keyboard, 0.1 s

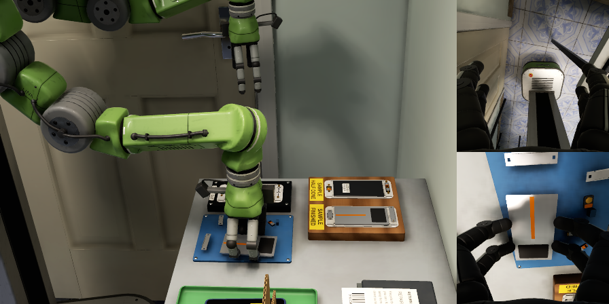R -18 767 955, 1 100 0, 19 0 98, 51, tips 18 -33 134, 18 34 135, -18 34 135, -18 -33 135. L -3 612 1402, 0 100 0, 9 0 -100, 126, tips 18 74 147, 18 -74 147, -18 -74 147, -18 74 147. Camera 780, -4 51 86, 100 8 0

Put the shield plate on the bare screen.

R> r3 x17 thumb 0 2 0 ring 0 1 -1
